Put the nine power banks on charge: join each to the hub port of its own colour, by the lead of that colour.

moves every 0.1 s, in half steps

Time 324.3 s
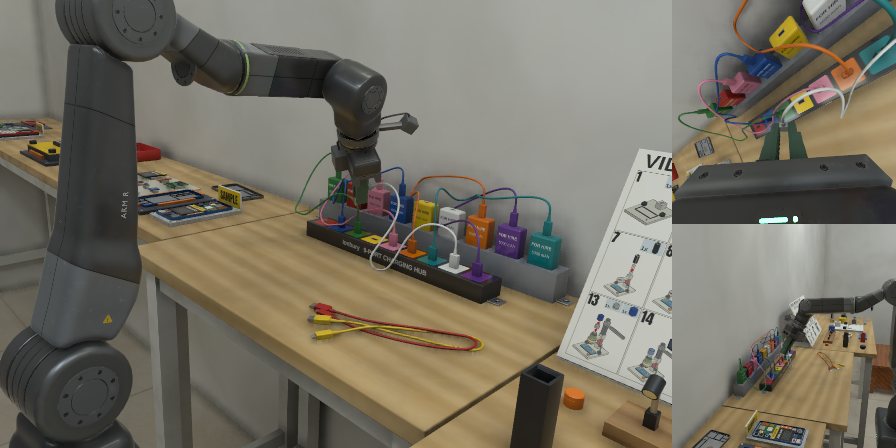C518 R518569509512585551530546416011e439497423

R597476491496482445500
R597478491492480447500
R596480492489480447500
R593482492489482450500
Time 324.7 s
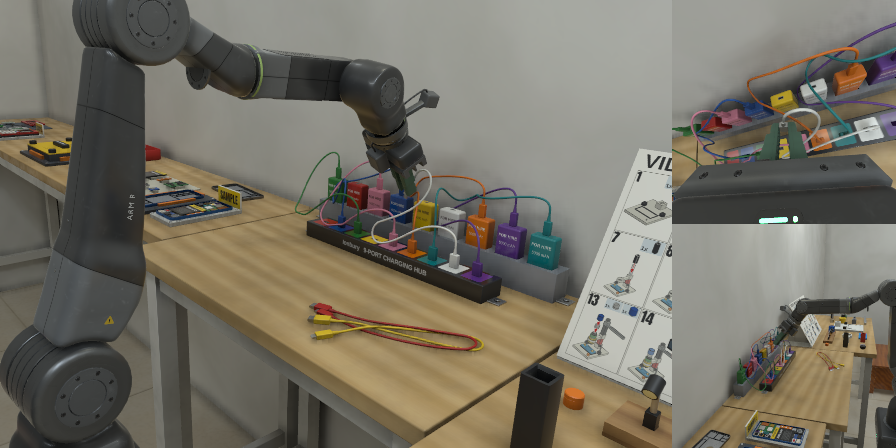C518 R539564507537578550557524421011e443498426

R583488494486482455500
R572496495487486464500
R554506500492494479500
R536512502495500493500
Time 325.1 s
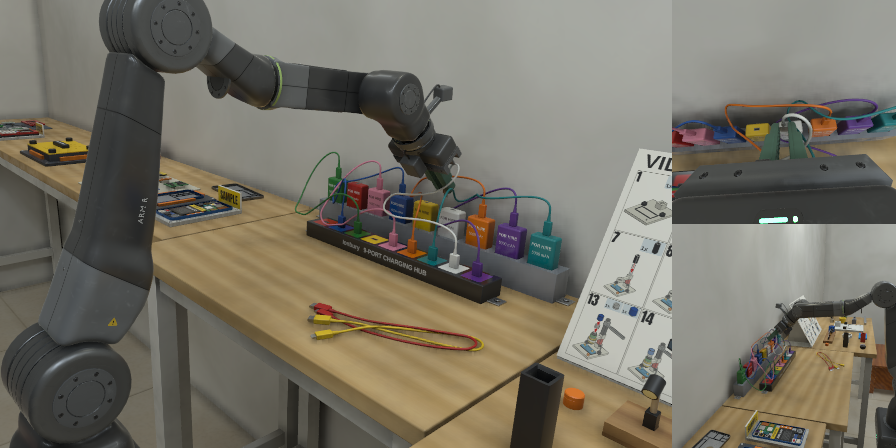C518 R555563507552571548567501426011e449500430

R518512500
R506508500
R499504499
hold
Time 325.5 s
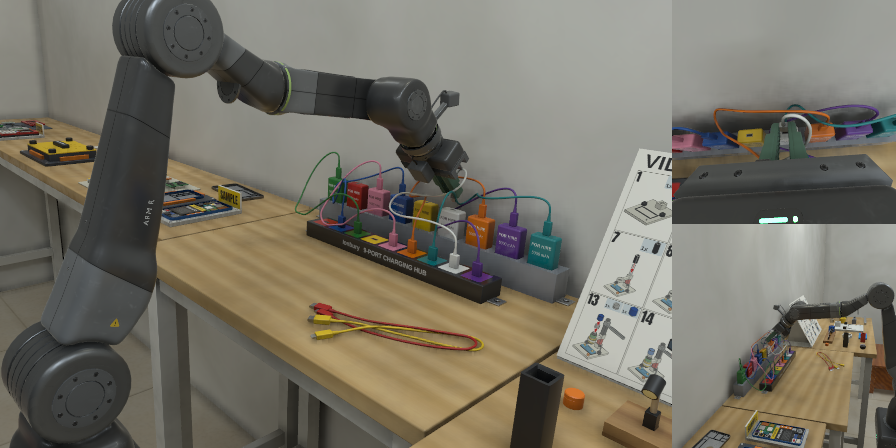C518 R558565507552571547567500426011e451501431

hold
R499500499
hold
hold
R504500504
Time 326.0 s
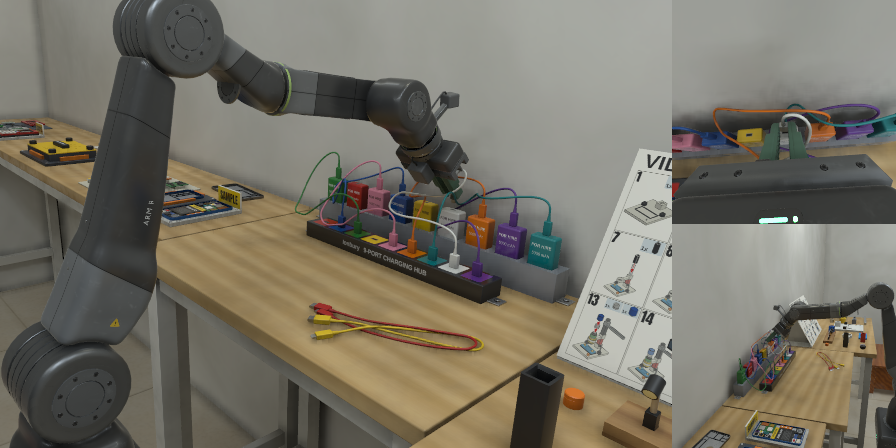C518 R558566507552571547567500426011e451501431

R509500508
R510504509
R506506505
R497504497
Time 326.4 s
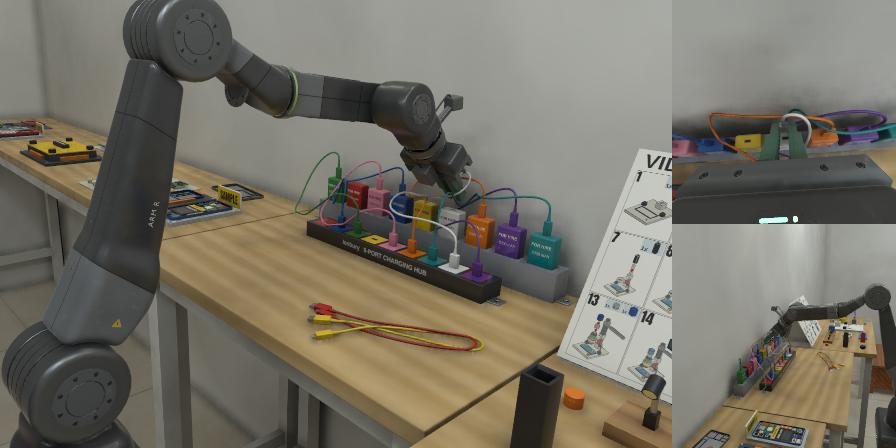C518 R560567509552571547567500426011e453502433

R488500489
R487496488
R490498491
hold
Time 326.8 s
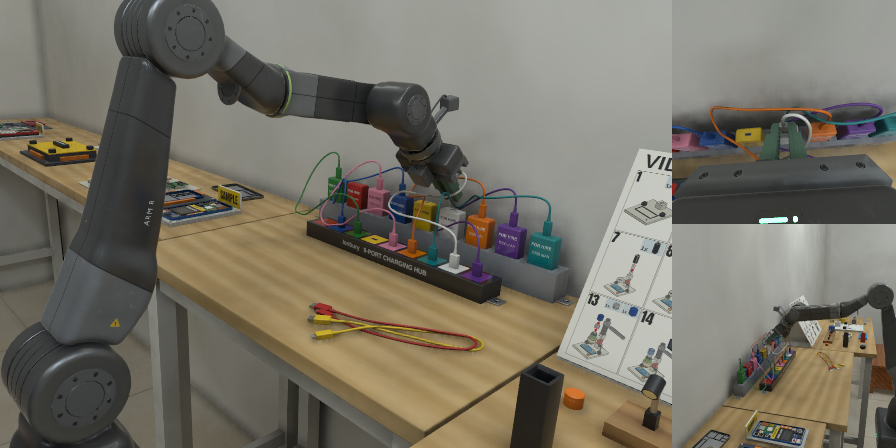C518 R558567507552571547567500426011e451501432

hold
R499504499
R499508499
R499510499
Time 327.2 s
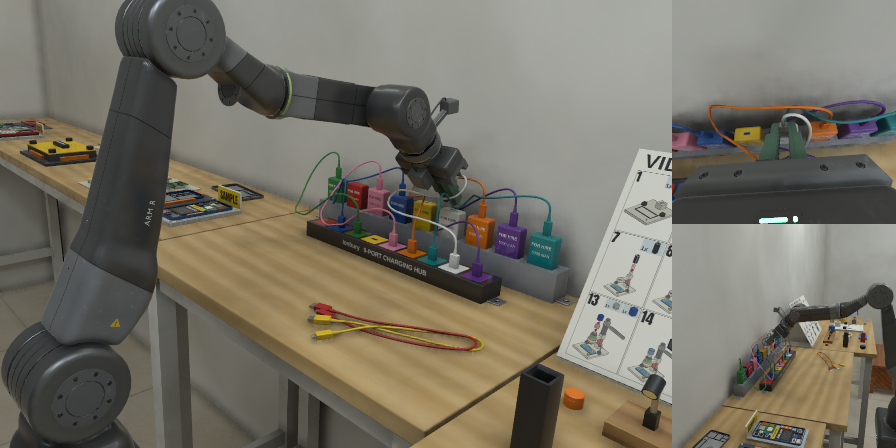C518 R558568507552571547567500426011e452501432

R499510499
R499510499
R499514499
R499518499
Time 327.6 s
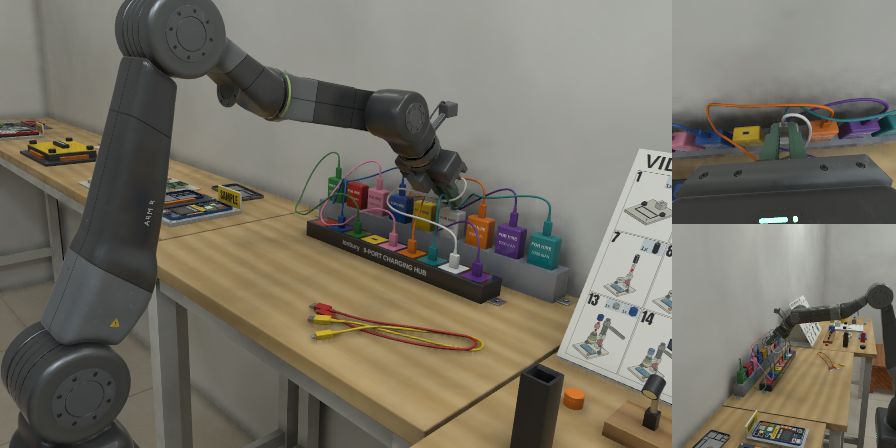C518 R558570507553570548567500426011e452501432

R499520499
R499524499
R499528499497500503500
hold
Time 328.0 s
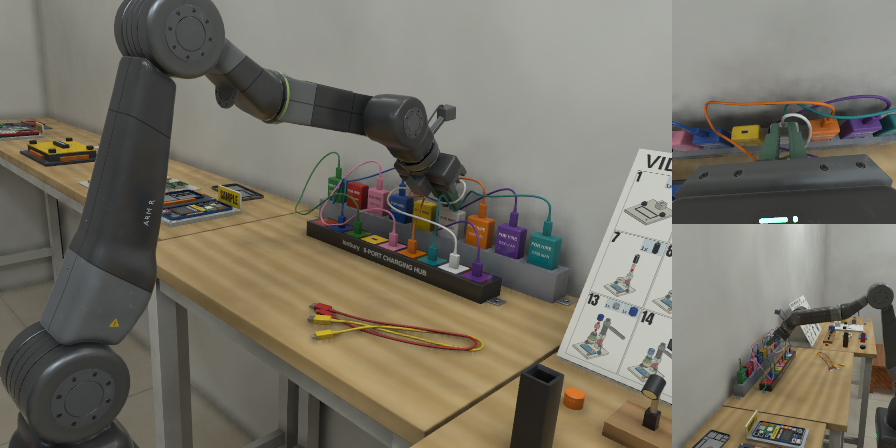C518 R558571507554569549567500426011e452501432

R499520499496500504500
R499508499
R499496499
R499494499
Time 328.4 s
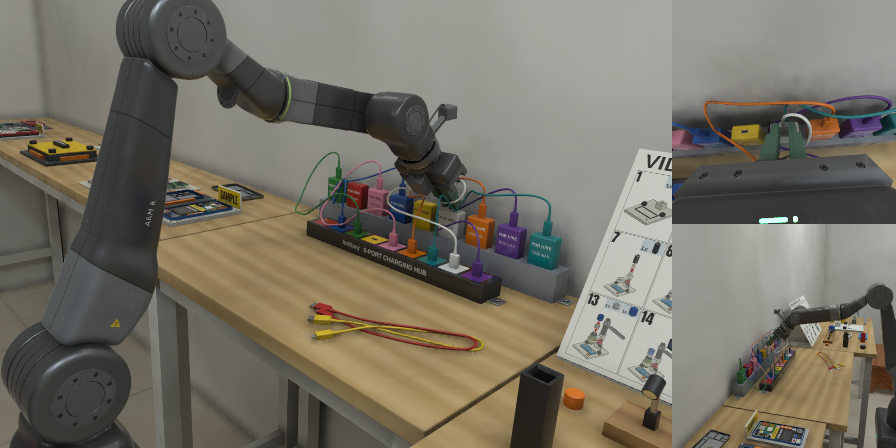C518 R558570507552571548567500426011e452502432

hold
hold
R499496499
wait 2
R499498499500500500515
hold
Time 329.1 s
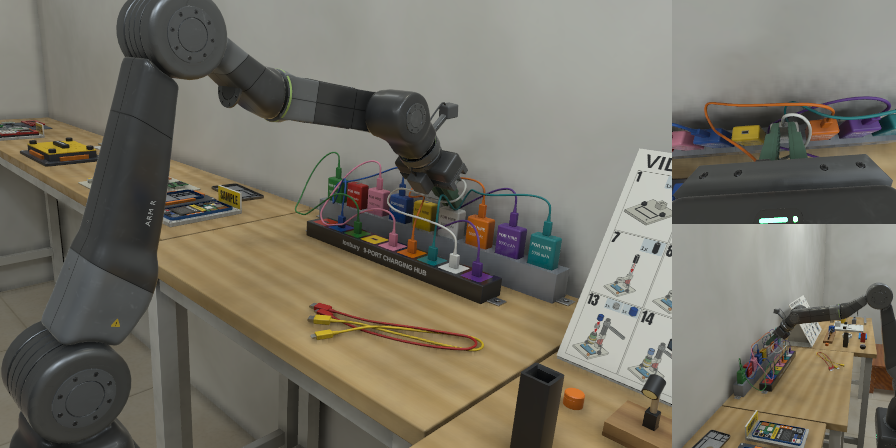C518 R558570507552571547567500426011e452502432

hold
hold
hold
hold
R497498497
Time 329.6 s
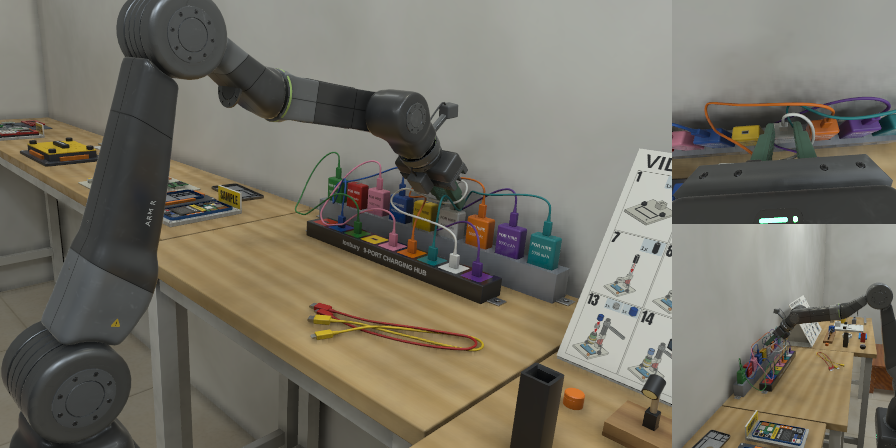C518 R558570507552571547567500426026e452502432

R493492493
R487482488
R478470480
R470460473
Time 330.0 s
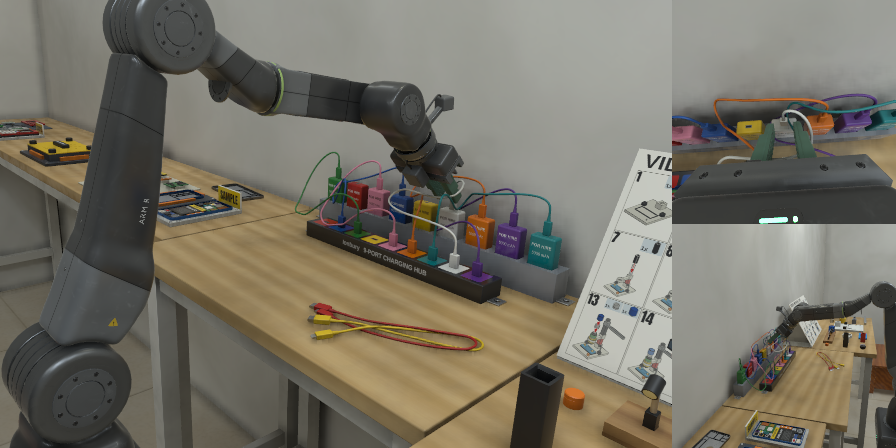C518 R554566504552571548567500426026e449500429

R464450468
R458450460499500501500
R450466439493504510500
R445490415486508522500
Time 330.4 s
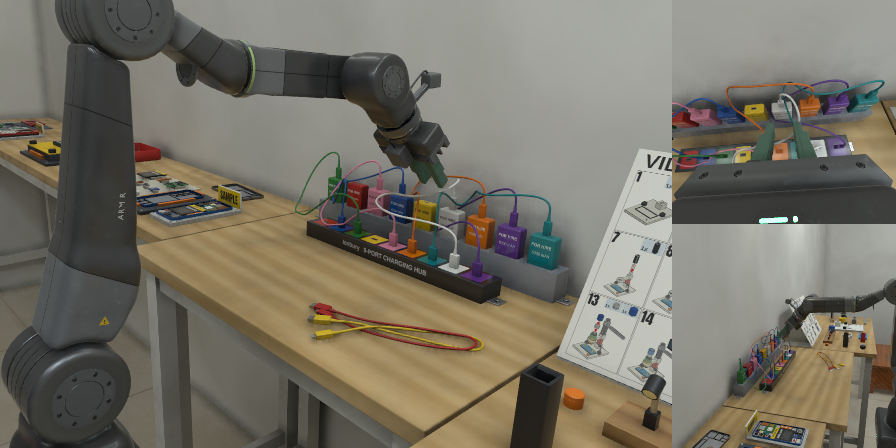C518 R545558493549575544566501425026e440496421

R442516397476510535500
R439536388470514545500
R442546388466516550500
R445548394464516551500
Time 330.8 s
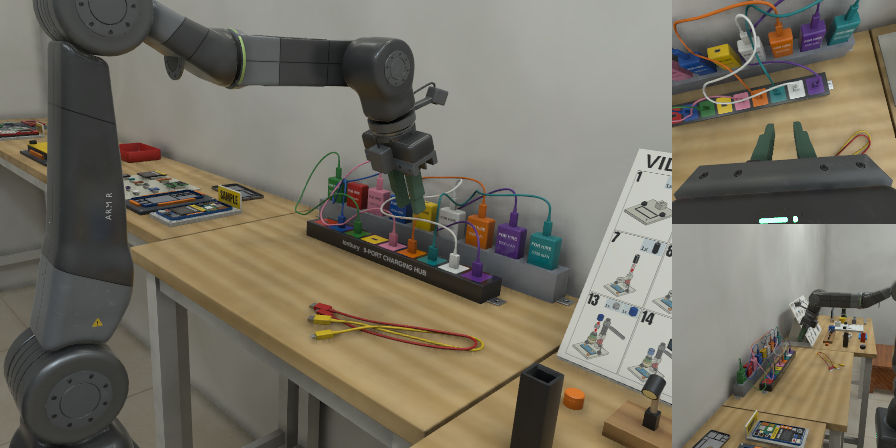C518 R532565470525594522557504418026e436495415

R448550402465514554500
R450548406467514554500
R453548412467516554500
R453546417467516554500
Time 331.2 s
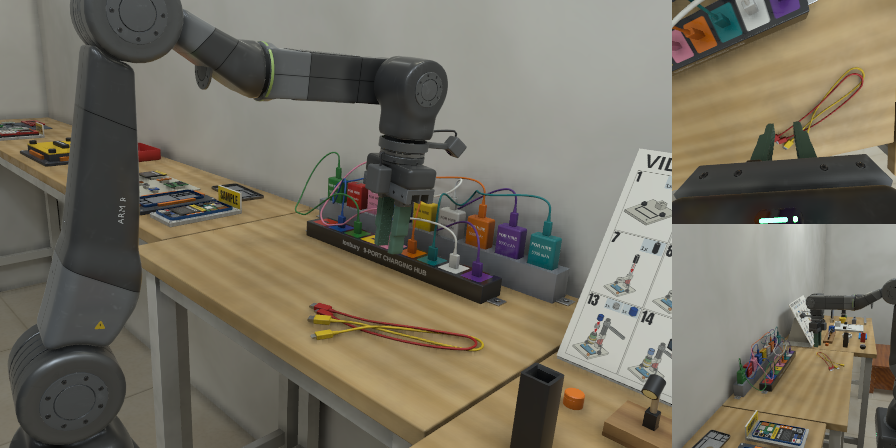C518 R522575450487599498546504411026e443497418

R455544424469514555500
R457542429470512554500
R463538440474510549500
R468536452478510545500
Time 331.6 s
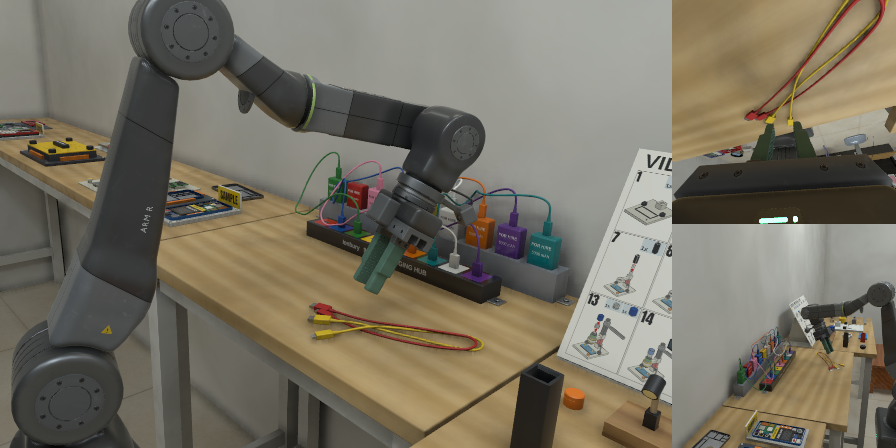C518 R513584436451585482537501407026e457501423

R474534466483506533500
R480532477490504520500
R488522489495502509500
R496512496
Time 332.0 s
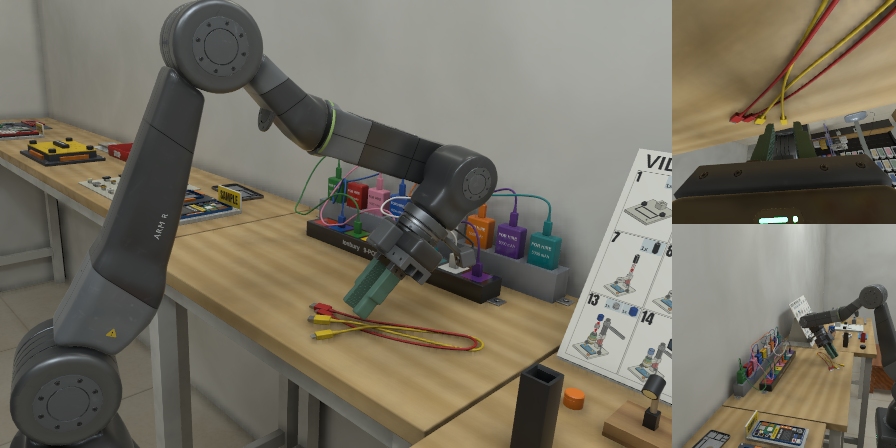C518 R510590432439576478534500406026e465504425

R497506500
hold
hold
R499500499
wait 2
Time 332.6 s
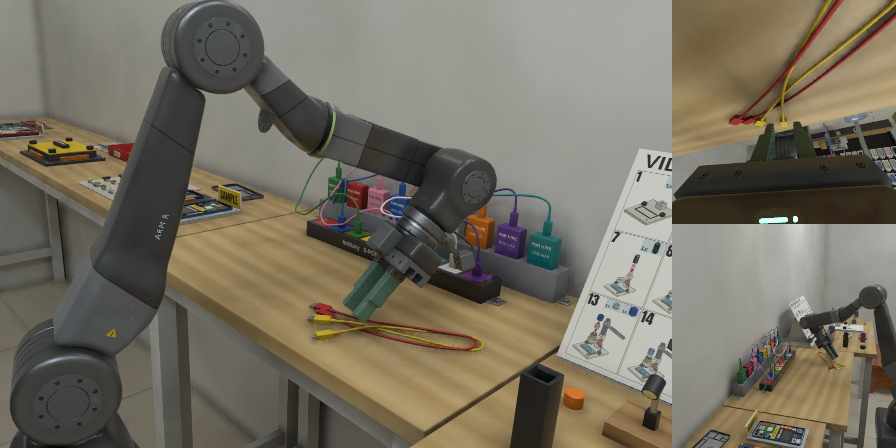C518 R510591432440577478534500406026e465505425

R484504494
R470508489
R461512486
R463514488
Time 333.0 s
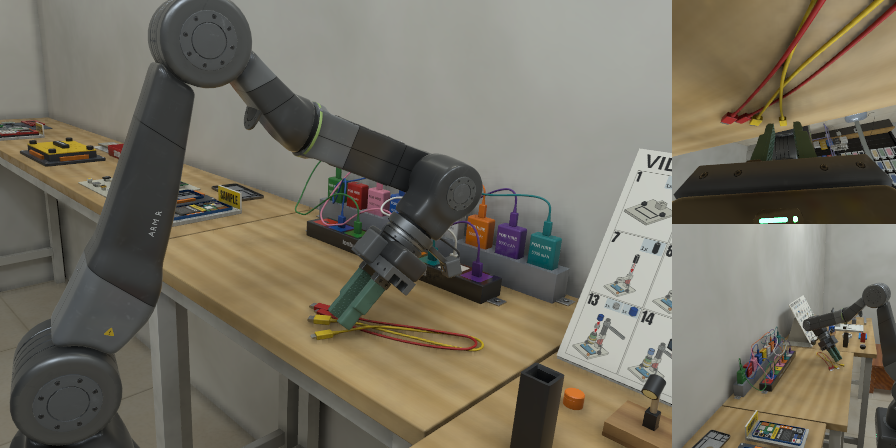C518 R504593430440577478534500406026e462503424

R468514490
R478514494
R488512495
R496512499
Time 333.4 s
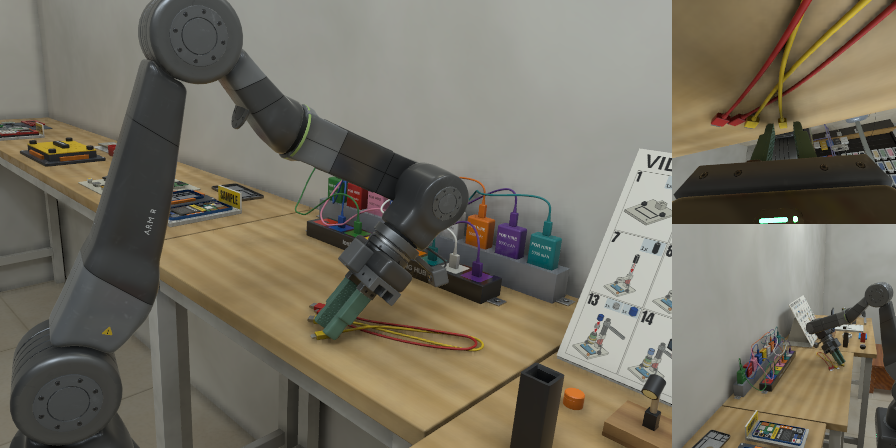C518 R500596428440577478534500406026e459502423

R499512499
R500508500
R500504500
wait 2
R500502500501500499474
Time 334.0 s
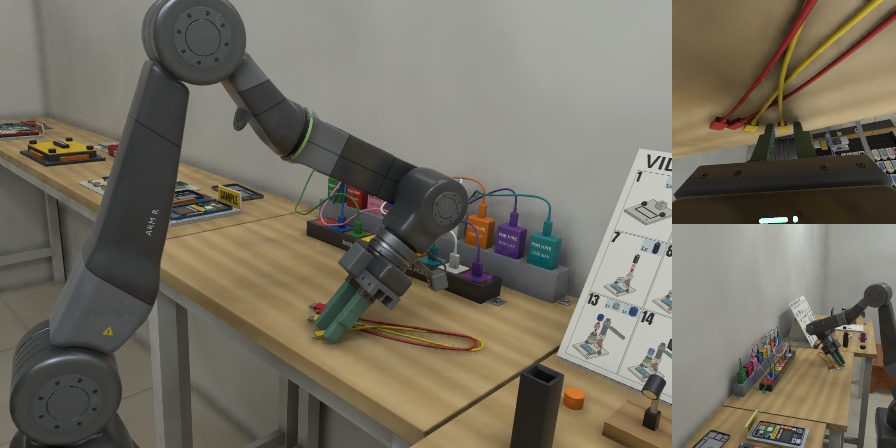C518 R500597428439576478534500406026e460502423

hold
hold
R500500500
hold
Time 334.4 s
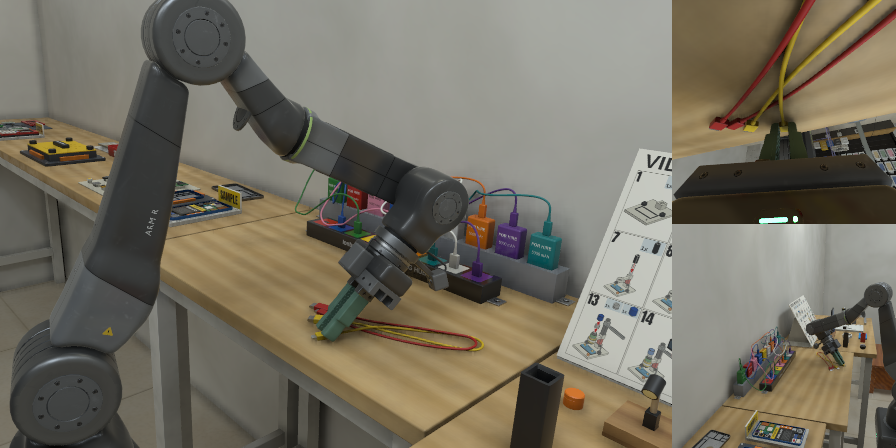C518 R501597428440577478534500406011e460502423

hold
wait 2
R495486506
R488472513500502500500
R474468525500510500500
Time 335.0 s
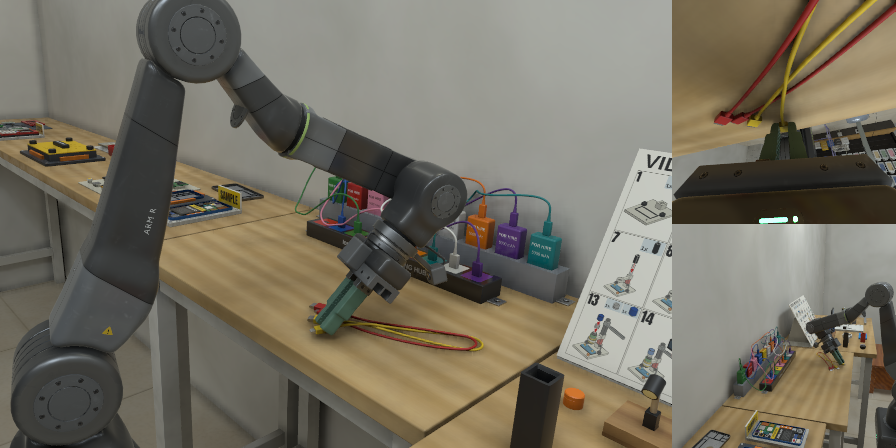C518 R500594430440577479534500406011e458501423

R461476540500518500500
R450488552500532500500
R446494557500544500500
R449486554501550501500
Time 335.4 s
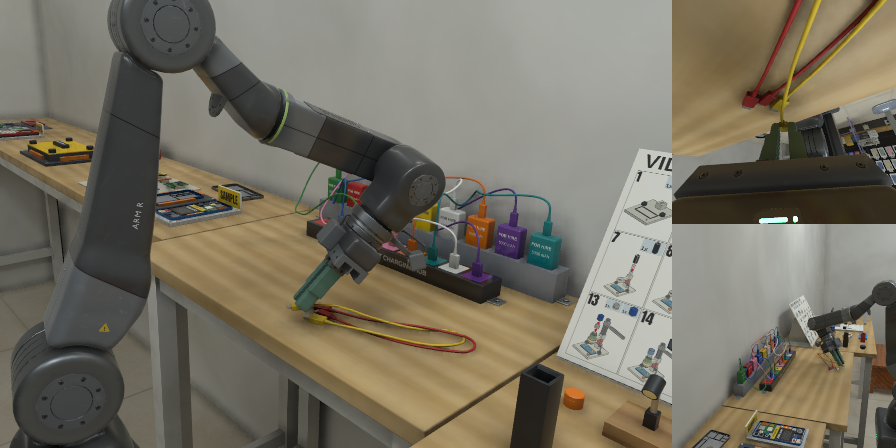C518 R490591440437577492512500401011e451499421

R452474551501552501500
R456462546500548500500
R457454542500540500500
R460450539501534501500
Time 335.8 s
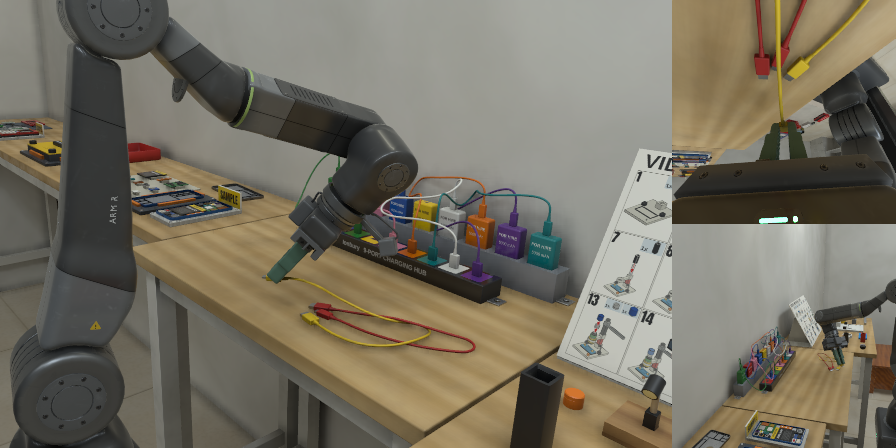C518 R480584450438577514478500402011e439496414

R461450540501530501500
R462454542500524500500
R461460543500520500500
R465474539500512500500
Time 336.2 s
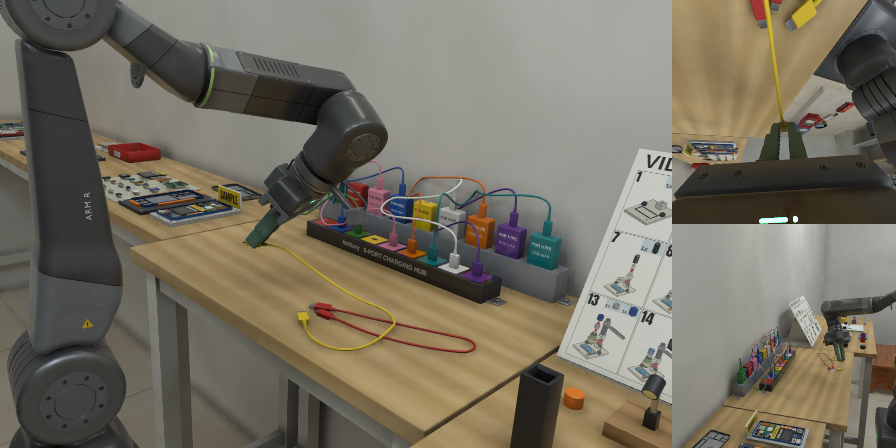C518 R472574459441577525460500408011e427494408

R473486530501506501500
R485494516
hold
R500500500
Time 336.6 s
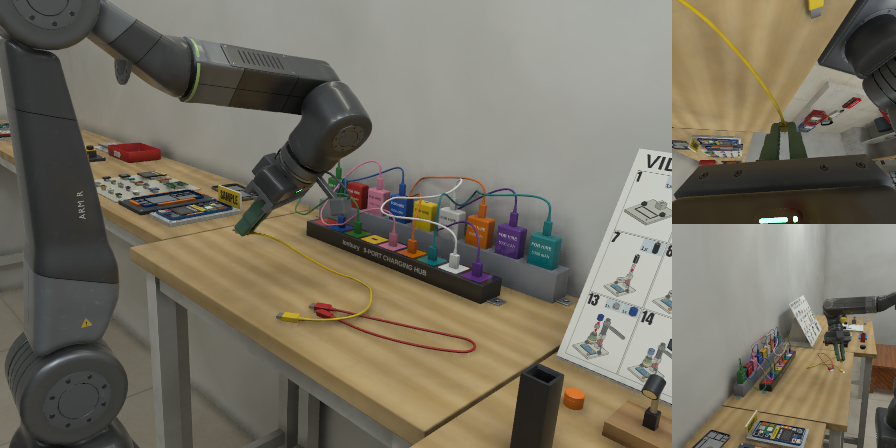C518 R468572463441576527457500409011e425494407

R500500500
hold
hold
hold
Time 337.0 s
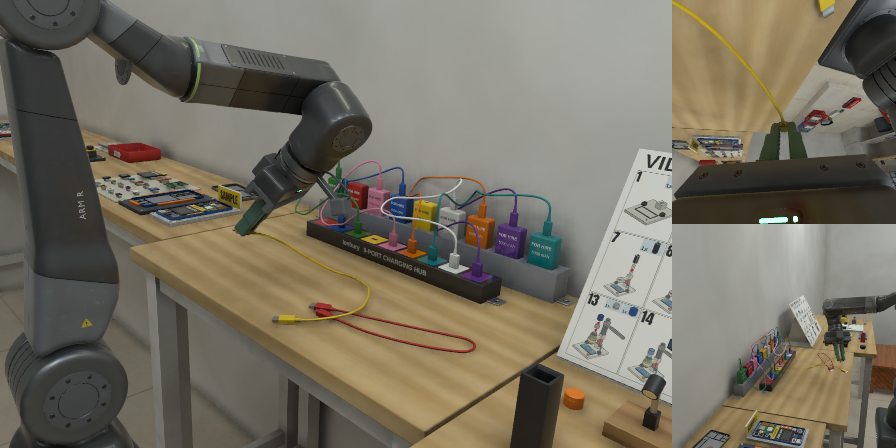C518 R468572463441576527458500409011e425494407

hold
hold
hold
hold
